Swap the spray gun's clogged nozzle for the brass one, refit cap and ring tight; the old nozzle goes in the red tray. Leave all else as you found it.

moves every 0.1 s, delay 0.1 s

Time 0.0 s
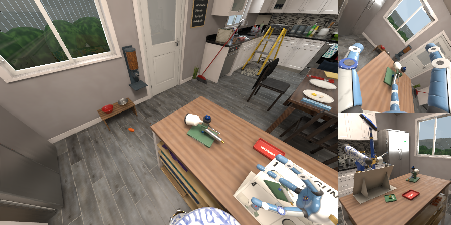C544 R572598281424506565561470574142t500418647i571541647m429541647e583561175 E550544

hold
E491500
E468501
E436501
E403502
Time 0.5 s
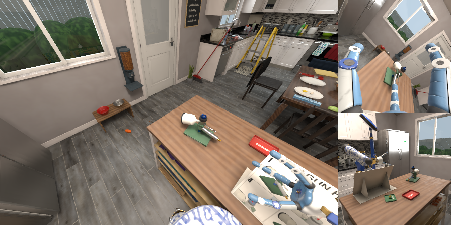C544 R566598289417506556552470580142t500418647i571541647m429541647e589561185 E544544

E377502
E362502
E361502
E373502
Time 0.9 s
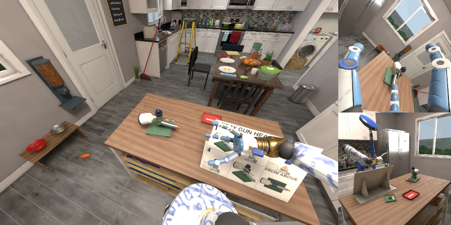C544 R532598315401506511509470595142t500418647i571541647m429541647e600561234 E516544

E397502
E432502
hold
hold
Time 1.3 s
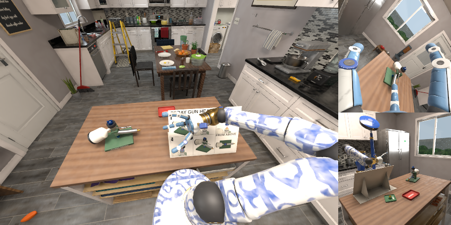C545 R495597323405506469469470590142t500418647i571541647m429541647e590561276 E492545

hold
hold
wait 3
R500497500
R500490500e500491500
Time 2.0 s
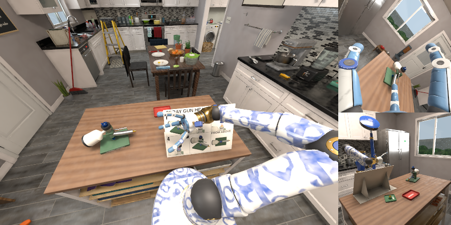C545 R492597322406506467466470589142t500418647i571541647m429541647e589561279 E490545

R500482500e500482500
R500477500e500478500
R500476500e499478499
R500478500e500479499
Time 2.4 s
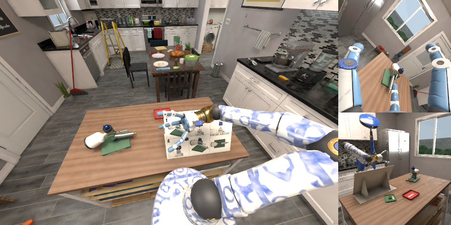C545 R492596322406506467466470589142t500418647i571541647m429541647e589560278 E490545

R500485500e501482502
R500493500e501490503
hold
hold
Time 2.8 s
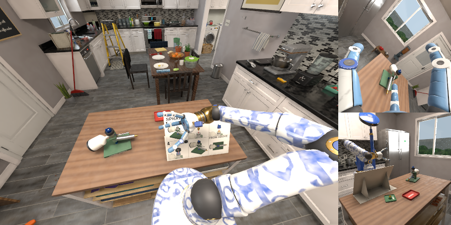C545 R492598322406506467466470589142t500418647i571541647m429541647e589561279 E490545

hold
B500507500
B499518500
B498528499
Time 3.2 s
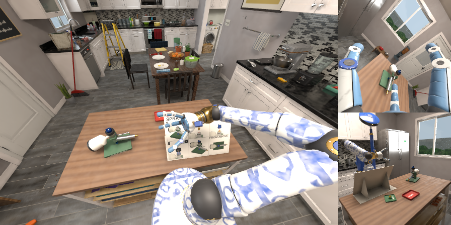C545 R492597322406506467467470589142t500418647i571541647m429541647e588561279 E490545

B497536499
B497541499
B497541499
B497537499
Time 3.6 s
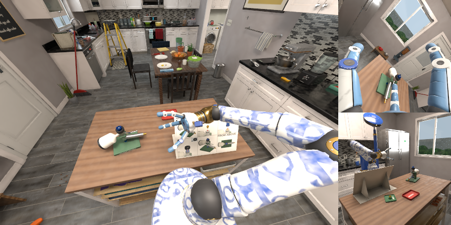C545 R492597322406506467466470589142t500418647i571541647m429541647e590561279 E490545

B498529500
B499517500
hold
hold
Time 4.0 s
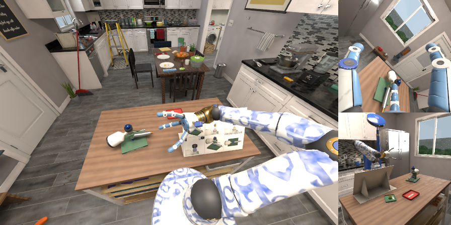C545 R492597322406506467466470589142t500418647i571541647m429541647e589561279 E490545

hold
hold
hold
hold
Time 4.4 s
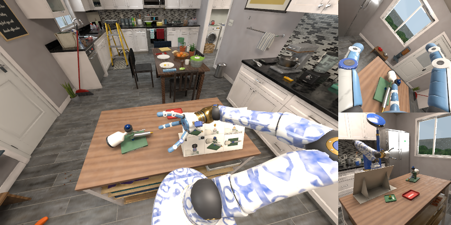C545 R492597322406506467466470589142t500418647i571541647m429541647e589561279 E490545

Rt500504500i496498500m504498500
Rt500510500i492495500m508495500
Rt500512500i490494500m510494500
Rt500510500i491495500m509495500
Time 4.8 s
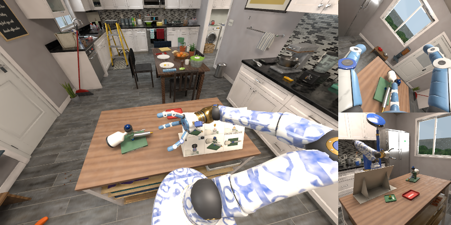C545 R492597322406506467466470589129t500428647i563536647m437536647e589561279 E490545

Rt500507500i491495500m509495500
Rt500505500i491495500m509495500
Rt500505500i491495500m509495500
Rt500506500i491495500m509495500
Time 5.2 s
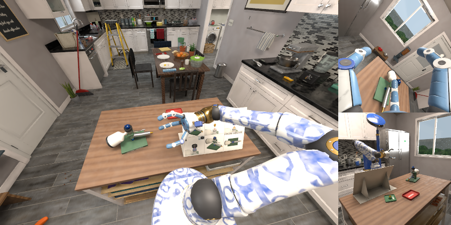C545 R492597322406506467466470589106t500436647i552530647m448530647e589561279 E490545

Rt500507500i491495500m509495500
Rt500508500i490494500m510494500
R500499500500500499500t500508500i490494500m510494500
R500499501499500496500t500508500i491495500m509495500
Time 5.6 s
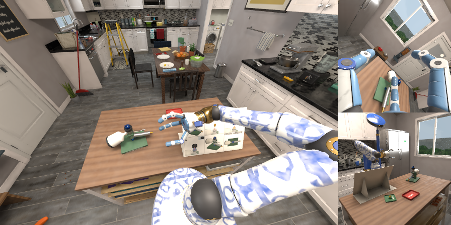C545 R492597322406506467466470589086t500444647i542524647m458524647e589561279 E490545

R500498503498501492500t500508500i496497500m504497500e493492495
R499496505498502488500t500508500i497498500m503498500e490490492
R499495506497502484500t500502499i498499499m502499499e485485490
R498494507496504481500t500507499i488493497m512493497e480482488
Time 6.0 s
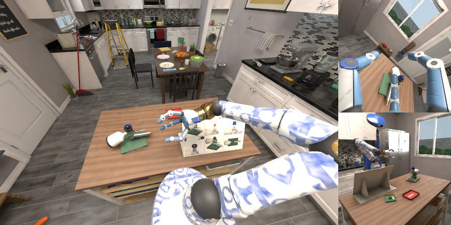C545 R492596324408522468464480591069t500454647i536520647m464520647e584555276 E490545

R496493509495506478500t500503500i499500500m501500500e475479487
R494493510494508474500t500505500e469477487
R491492511493511472500e464477487
R488492512493515470500e460477488
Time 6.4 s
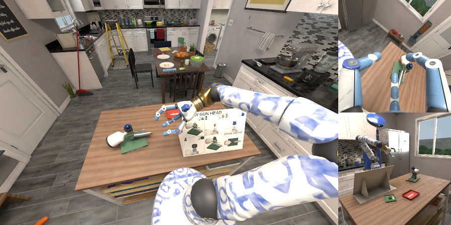C545 R490594329419553475472501596063t500459646i534520647m466520647e570546270 E490545

R485493514493518469500e456478491
R481494515493522469500e451481495
R477497516493525470500
R472500517494527471500
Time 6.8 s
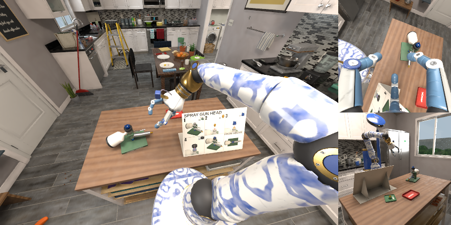C545 R484592335442580487502517598064t500460646i534520647m466520647e555539268 E490545

R468504518496529473500
R464508519498531476500
R462513519499531479500
R460518519500531482500e449504523
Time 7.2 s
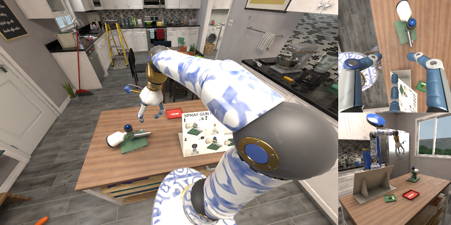C545 R468596344478598500555512582064t500460646i534520647m466520647e525535275 E490545

R460522518501531485500e455508528
R462525517501531489500e462511532
R463527516501529492500e467514533
R465528515501528495500e473516533
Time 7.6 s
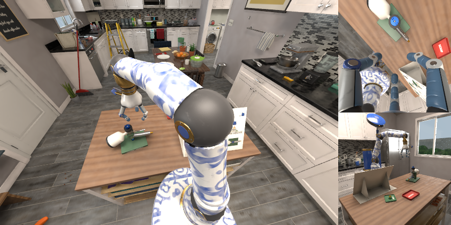C545 R452607352499600504587499549064t500460646i534520647m466520647e508540289 E490545

R468527514501527497500e478518532
R472525512501526499500e483518530
R475522511500524501500e488517528
R479519510500522503500e492516525
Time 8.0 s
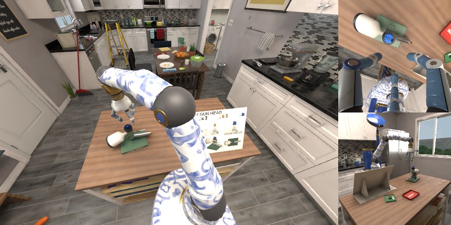C545 R439618357504600503599495512064t500460646i534520647m466520647e499548304 E490545

R483516509499519503500e495515522
R486513508499517503500e497513519
R489510507499514502500e498510516
R493507505499510502500e499507511
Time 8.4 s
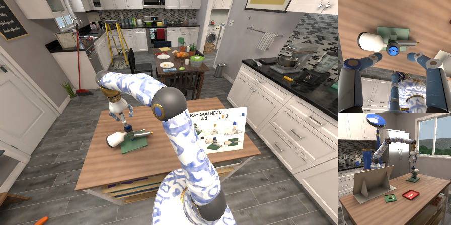C545 R433624361502600501599498486064t500460646i534520647m466520647e497554312 E490545

R495504503499506502500e501504506
R498501501500503501500e501502503
R500500500
hold
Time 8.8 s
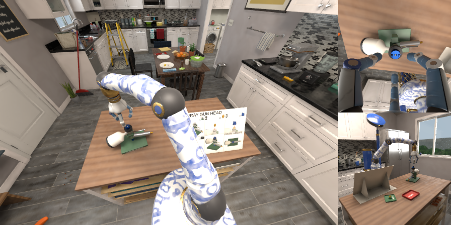C545 R432625362500600500598500480064t500460646i534520647m466520647e497556314 E490545

hold
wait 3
R500504500t500501500i500499500m501499500
R501509500
R501516500
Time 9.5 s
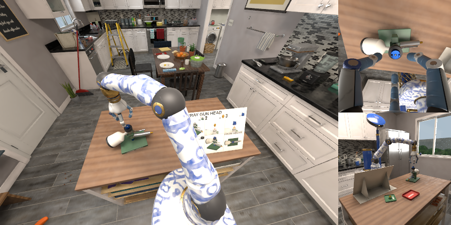C545 R432626362500600500598500480064t500460646i534520647m466520647e497556314 E490545

R502523499
R502528499i499500500
R502528499
R501524499
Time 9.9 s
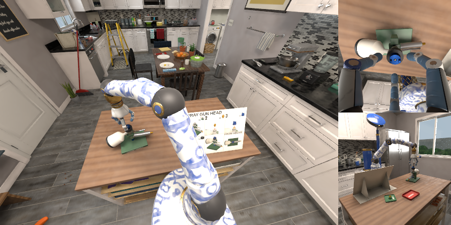C545 R432636362500600500598500480062t500461646i534519647m467519647e497557315 E490545

R501518499
R501510500
R500505500
hold
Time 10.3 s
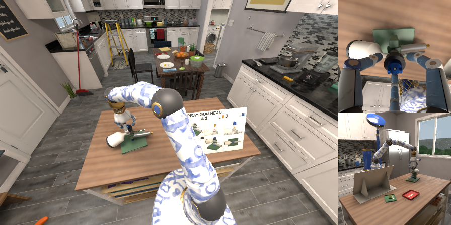C545 R433644361500600500598500480062t500461646i534519647m467519647e496558317 E490545

hold
hold
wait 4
Rt500505500i495497500m505497500
hold
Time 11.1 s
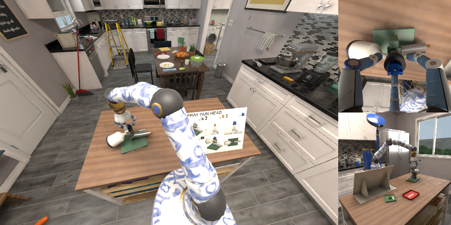C545 R432644361500600500598500480060t500462646i533519647m467519647e496558317 E490545

Rt500505500i495497500m505497500
Rt500505500i495497500m505497500
Rt500505500i495497500m505497500
Rt500505500i499500500m505497500
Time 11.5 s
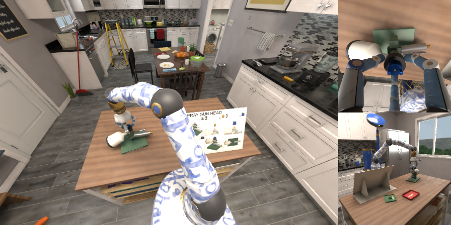C545 R432644361500600500598500480048t500468646i528516647m473516647e496558317 E490545

Rt500504499i493496498m507496498
Rt500514495i480488491m519489491
Rt500524489i468482482m530483482
Rt500526487i466480479m533482479
R500499500500492500500t500525488i467480480
R501499500500478500500m532482480
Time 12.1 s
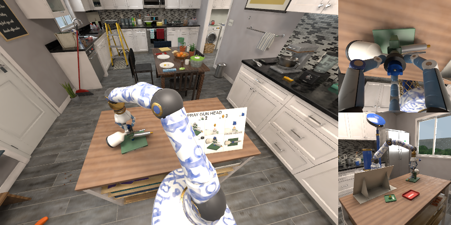C545 R432644361500600500598500481043t500471646i526516646m475514646e496558317 E490545

R501499500500464501500m533484481
R500499499499452500500i470477480m535486480e509504510
R500499499499445500500i472476481m536488481
R500499499499443500500
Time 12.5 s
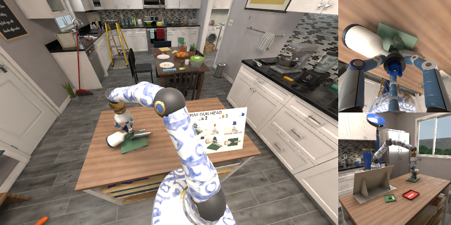C545 R433644361500600500592500539043t500471646i524517646m474512646e499560320 E490545

R500499499500443500500
R500499500500443500500e510506512
R500499500499442500500t500524489i468479480m532482480
R500499500499443500500
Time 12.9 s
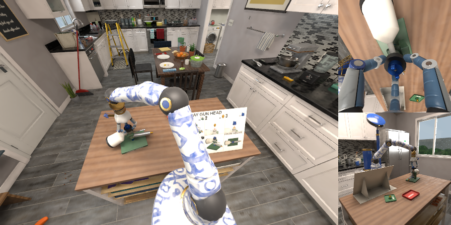C545 R433644361500600501530499595043t500471645i527514646m476516646e503562325 E490545

R499499499499443500500
R499499499499443500500i467481480e508510512
R500499499499443500500
R500498499499443500500
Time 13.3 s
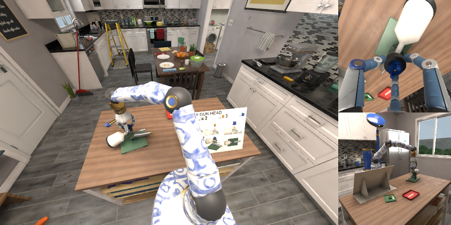C545 R433644361500600500447500585043t500471645i527515646m476515646e506565329 E490545

R500498499500443499500
R500499499500443499500e505512511
R500498498500444500500
R500498499499443500500
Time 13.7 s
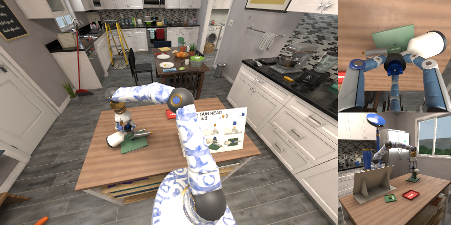C545 R433644362500600500401499515043t500471645i527515646m476515646e509569334 E490545

R500498499500443499500e503513511
R500498499500443499500
R500498499500443499500
R500498499500443500500e503512508
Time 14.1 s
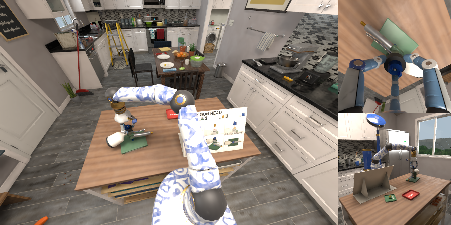C545 R433644362500600500424500435043t500471646i527514646m476515646e511575338 E490545

R500498499500443500500i466482480m531481481
R500498499500444500500
R500498499501444500500e502512508
R500498499501443500500
